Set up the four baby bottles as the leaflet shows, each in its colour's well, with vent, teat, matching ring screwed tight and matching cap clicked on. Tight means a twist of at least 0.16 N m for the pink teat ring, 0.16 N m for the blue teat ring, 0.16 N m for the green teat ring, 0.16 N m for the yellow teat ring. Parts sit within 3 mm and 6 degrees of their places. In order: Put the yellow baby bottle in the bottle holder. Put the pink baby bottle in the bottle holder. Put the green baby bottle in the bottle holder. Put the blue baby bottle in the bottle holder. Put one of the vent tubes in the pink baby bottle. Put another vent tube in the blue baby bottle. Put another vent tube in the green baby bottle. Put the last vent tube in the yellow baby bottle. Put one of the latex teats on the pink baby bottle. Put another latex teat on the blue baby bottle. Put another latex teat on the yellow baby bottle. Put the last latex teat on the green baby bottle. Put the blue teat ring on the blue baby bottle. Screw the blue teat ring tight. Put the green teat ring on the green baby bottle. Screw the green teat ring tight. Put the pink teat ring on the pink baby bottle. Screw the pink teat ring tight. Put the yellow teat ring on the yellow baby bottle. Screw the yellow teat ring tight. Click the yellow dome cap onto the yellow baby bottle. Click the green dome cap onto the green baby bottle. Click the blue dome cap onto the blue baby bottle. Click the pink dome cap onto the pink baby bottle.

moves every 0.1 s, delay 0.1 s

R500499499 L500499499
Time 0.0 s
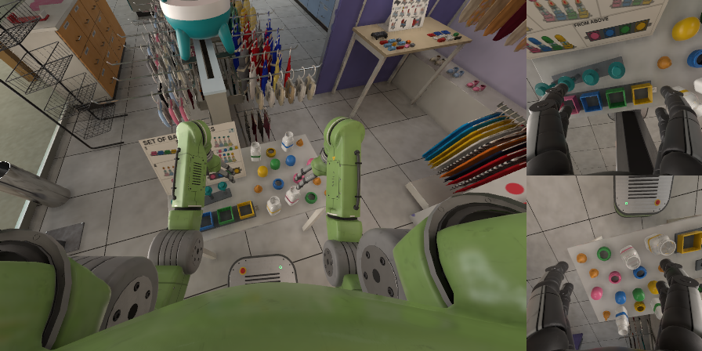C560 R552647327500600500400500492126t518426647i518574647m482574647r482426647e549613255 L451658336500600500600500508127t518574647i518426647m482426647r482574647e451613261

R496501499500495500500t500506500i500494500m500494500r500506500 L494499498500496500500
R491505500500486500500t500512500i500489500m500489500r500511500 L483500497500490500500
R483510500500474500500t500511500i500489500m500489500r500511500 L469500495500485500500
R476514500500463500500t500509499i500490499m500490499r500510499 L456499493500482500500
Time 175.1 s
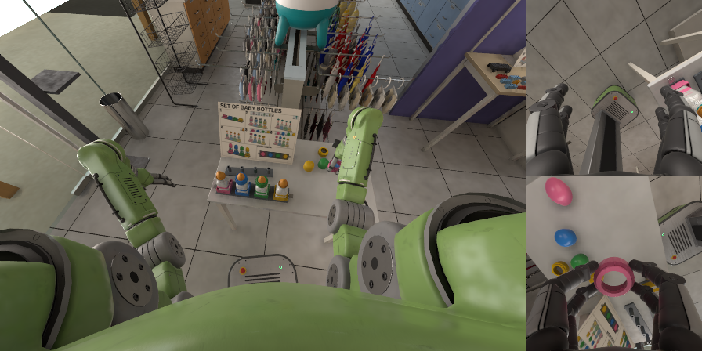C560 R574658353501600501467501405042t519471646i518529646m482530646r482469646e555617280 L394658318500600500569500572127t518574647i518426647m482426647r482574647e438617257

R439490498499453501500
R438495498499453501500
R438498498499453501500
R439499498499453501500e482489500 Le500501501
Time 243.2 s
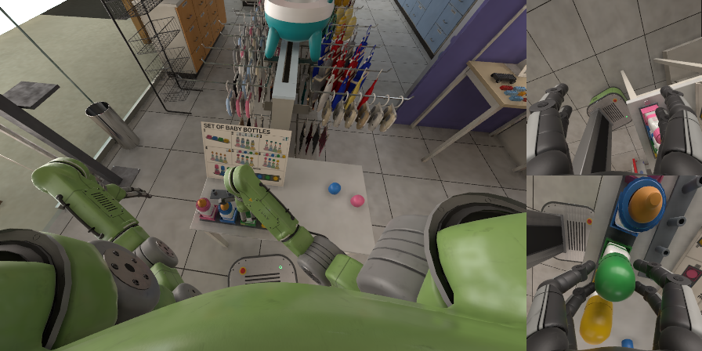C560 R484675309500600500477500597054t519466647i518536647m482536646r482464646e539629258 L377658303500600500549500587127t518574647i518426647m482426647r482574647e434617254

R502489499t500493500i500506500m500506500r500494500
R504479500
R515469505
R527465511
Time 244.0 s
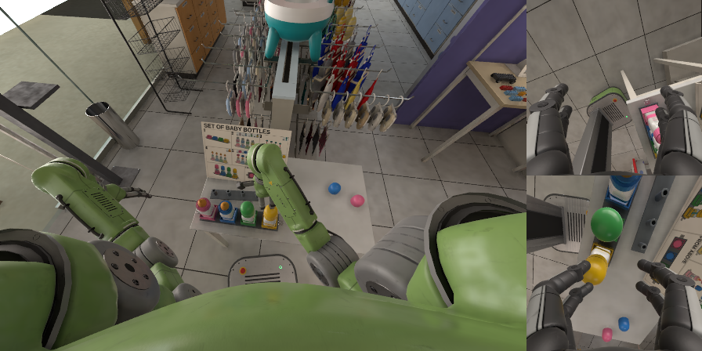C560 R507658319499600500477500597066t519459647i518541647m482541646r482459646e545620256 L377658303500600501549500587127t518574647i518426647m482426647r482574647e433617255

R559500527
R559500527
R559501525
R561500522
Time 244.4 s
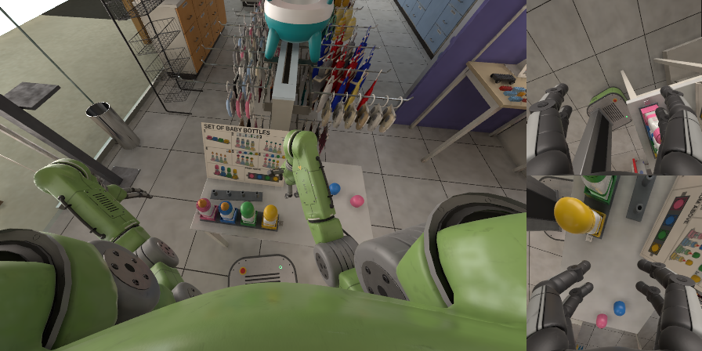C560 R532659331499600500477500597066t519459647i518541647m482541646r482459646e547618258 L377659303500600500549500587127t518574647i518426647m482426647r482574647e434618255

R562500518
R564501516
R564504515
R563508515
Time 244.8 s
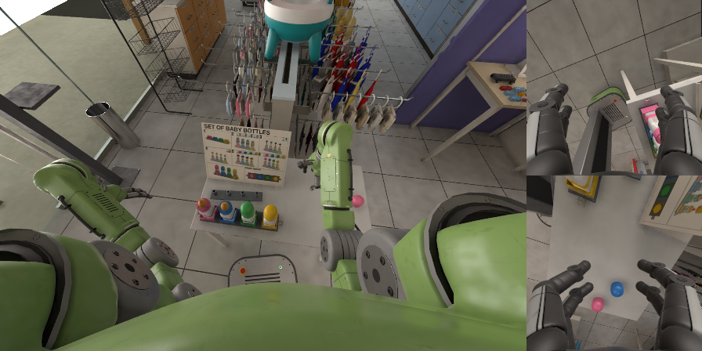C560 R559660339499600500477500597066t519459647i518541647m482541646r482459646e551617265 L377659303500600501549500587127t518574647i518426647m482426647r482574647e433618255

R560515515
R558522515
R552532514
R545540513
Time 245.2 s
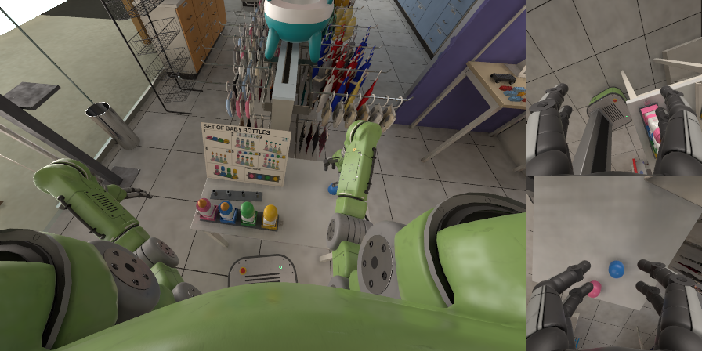C560 R583669345499600499477501597066t519459647i518541647m482541646r482459646e558619274 L377659302500600501549500587127t518574647i518426647m482426647r482574647e433618254

R534547509
R522548506
R512542503
R506534500
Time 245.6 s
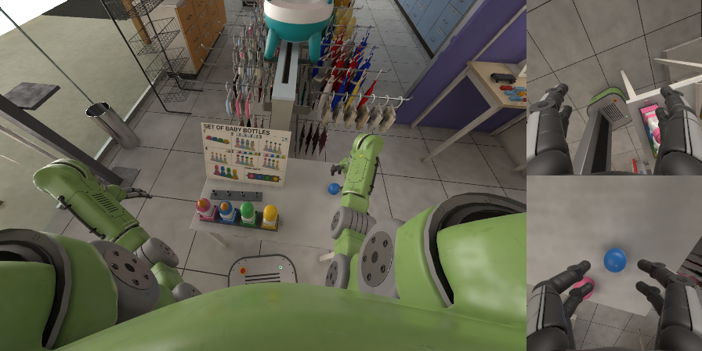C560 R593689348499600499477501597066t519459647i518541647m482541646r482459646e562625278 L377659302500600500549500587127t518574647i518426647m482426647r482574647e433618254

R502522499
R500511500
hold
R499501499
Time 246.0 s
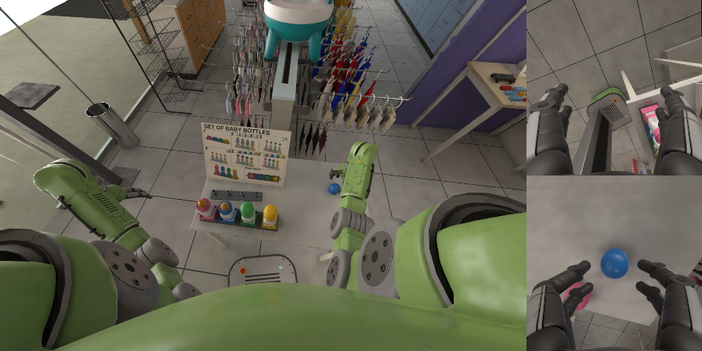C560 R594695349500600500477500597066t519459647i518541647m482541646r482459646e563628278 L377659302500600500549500587127t518574647i518426647m482426647r482574647e433618254

hold
R500500499
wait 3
R499499499
hold
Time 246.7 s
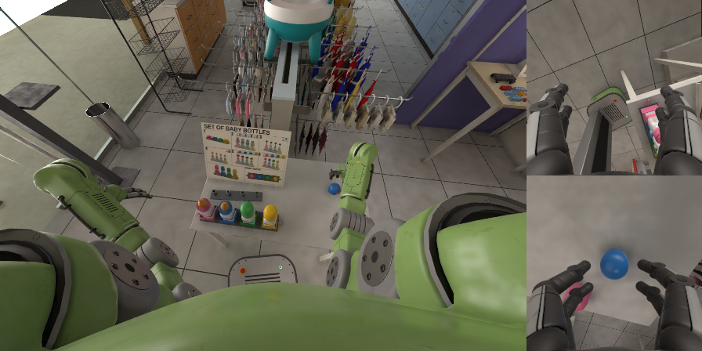C560 R594695349500600500477500597066t519459647i518541647m482541646r482459646e562628278 L377659302500600500549500587127t518574647i518426647m482426647r482574647e433618254

hold
hold
R501508499t500505500i500495500m500495500r500505500
R501517499
R500522499t500505500i500495500m500495500r500505500
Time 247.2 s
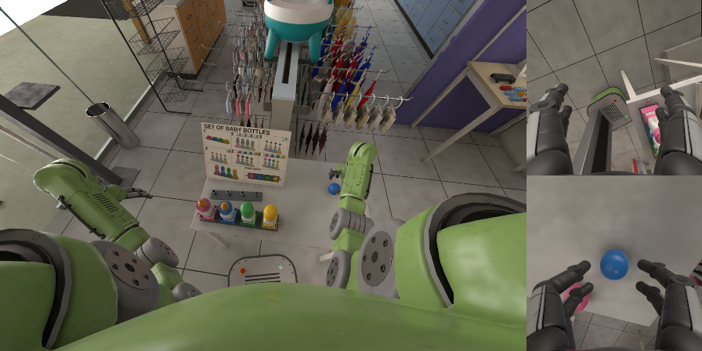C560 R594697349500600500477500597062t519461647i518539647m482539646r482461646e563629278 L377659302500600500549500587127t518574647i518426647m482426647r482574647e433618254

R500522500t500505500i500495500m500495500r500505500
R500520499t500505500i500495500m500495500r500505500
R500515499t500505500i500495500m500495500r500505500
R500508498t500505500i500495500m500495500r500505500
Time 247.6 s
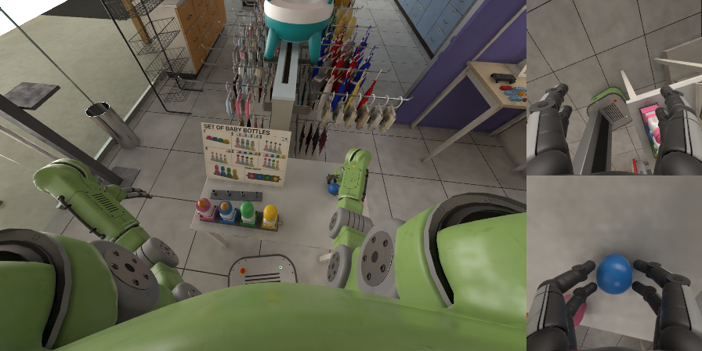C560 R594707349500600500477500597050t519468647i518533647m482533646r482466647e563630279 L377659302500600500549500587127t518574647i518426647m482426647r482574647e433618254

R500502499t500505500i500495500m500495500r500505500
Rt500505500i500495500m500495500r500505500
Rt499500500i500499500m500501500r500505500
Rt500506498i500492498m500492498r500508498
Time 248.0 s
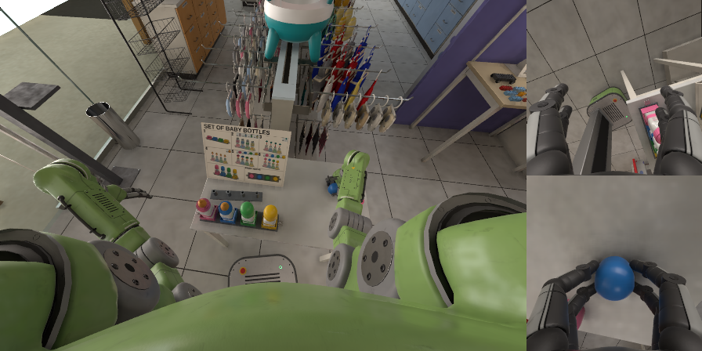C560 R594708349500600500477500597042t519471647i518530647m482531647r482471647e563631279 L377659302500600500549500587127t518574647i518426647m482426647r482574647e433618254

Rt500512496i500482495m500482495r500516495
R500498499t500517494i500475491m500474492r500523492
R500489499t500516495i500476492m500476493
R499478499500499500500m500478493
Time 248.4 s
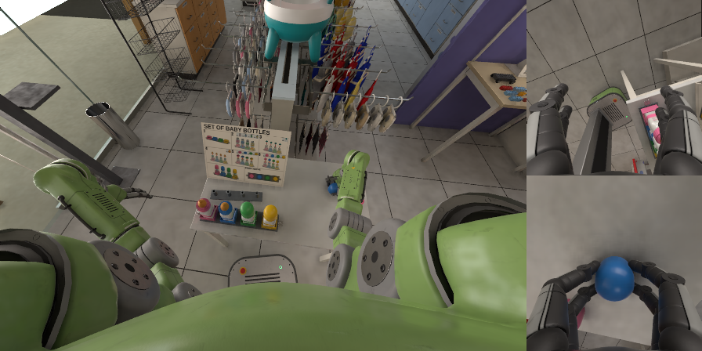C560 R593706348500600500477500597037t519474646i518527646m482527646r482473646e563630279 L377659302500600500549500587127t518574647i518426647m482426647r482574647e433618254

R498464499500498500500i500479493
R495453499
R489446498500498500500
R483443497499498500500
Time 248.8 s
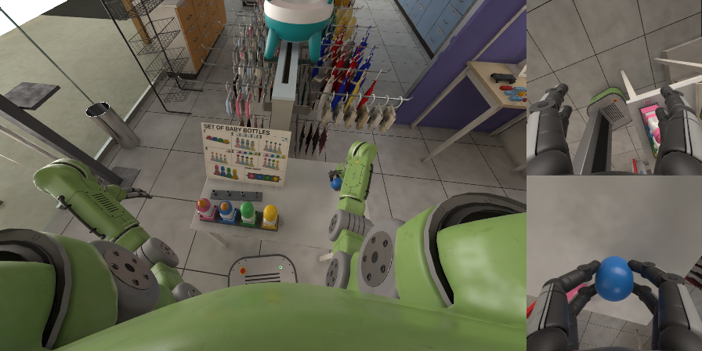C560 R591688348500600501474499597037t519474646i518527646m482527646r482473646e561627276 L377659302500600500549500587127t518574647i518426647m482426647r482574647e433618254

R476445496499498500500
R468449495499498501500
R460456494499498501500
R454462493499498500500
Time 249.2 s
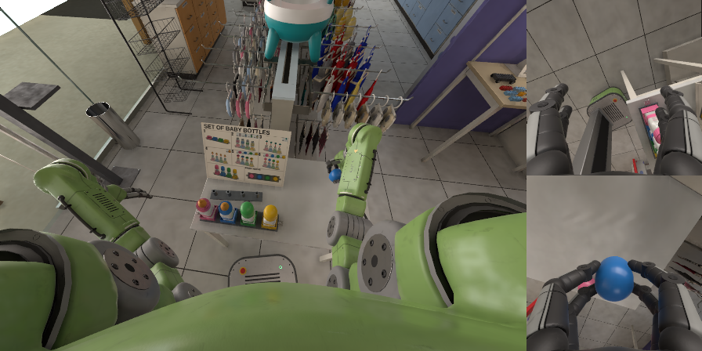C560 R578666346500600501471499596037t519474646i518527646m482527646r482473646e556621273 L377659302500600500549500587127t518574647i518426647m482426647r482574647e433618254

R448471491499498500500
R444477489499498501500
R442485488498498501500
R441490487499498501500
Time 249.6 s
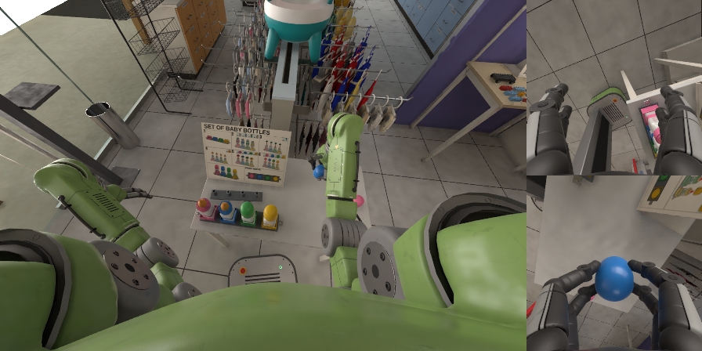C560 R551655342501600500468500595037t519474646i518527646m482527646r482473646e550617269 L377659303500600500549500587127t518574647i518426647m482426647r482574647e434618254

R441494486499497501500
R441497485
R441499484500498501500
R441500483500498501500
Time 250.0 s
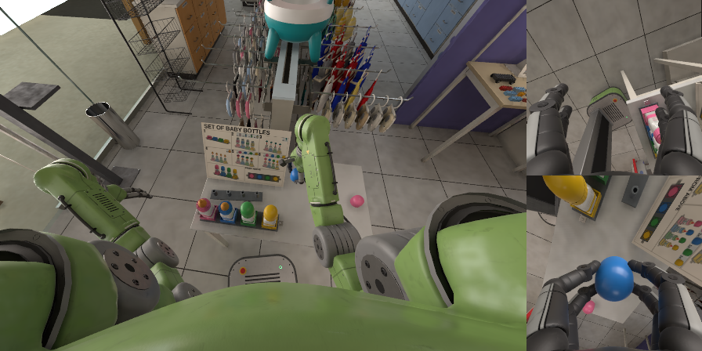C560 R529654336501600501465500594037t519474646i518527646m482527646r482473646e545618265 L377659303500600500549500587127t518574647i518426647m482426647r482574647e434618254

R441500483499497501500
R441500482
R441500481500498501500
R442500480500498501500
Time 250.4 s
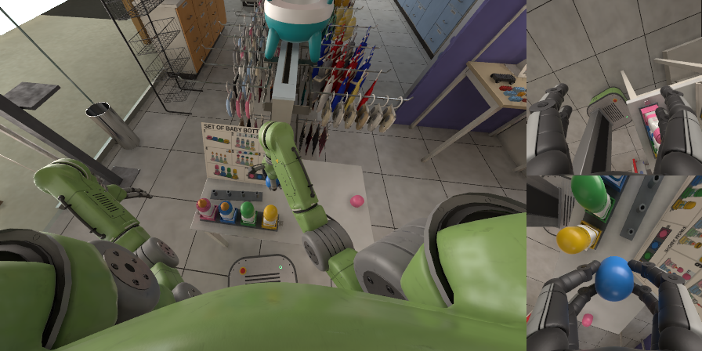C560 R504654329501600500462500593037t519474646i518527646m482527646r482473646e539619266 L377659303500600500549500587127t518574647i518426647m482426647r482574647e434618254

R443500479500498501500
R443500478500497501500
R443501478
R444504478500498502500
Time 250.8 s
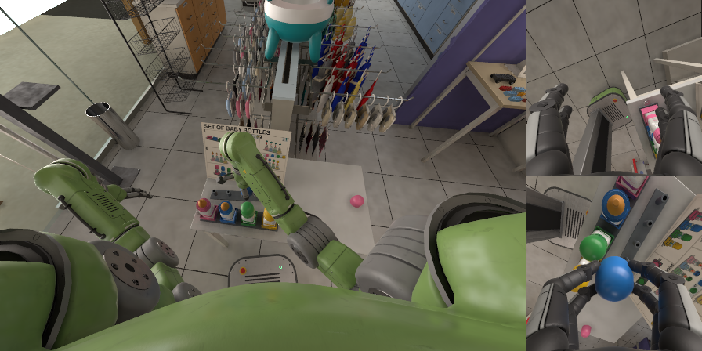C560 R479654320502600500459500591037t519474646i518527646m482527646r482473646e529619269 L377659303500600500549500587127t518574647i518426647m482426647r482574647e434618254

R450512479
R459521481500499501500
R474526487500499501500
R487526493
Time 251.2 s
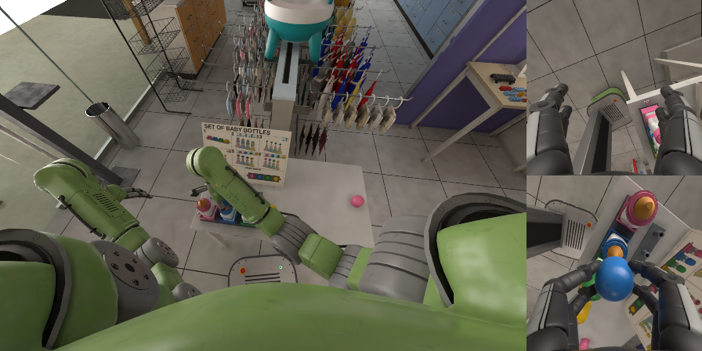C560 R461664313501600500457500590037t519474646i518527646m482527646r482473646e520626270 L377659303500600500549500587127t518574647i518426647m482426647r482574647e434618254

R496519497
R500510499
R501503499
hold
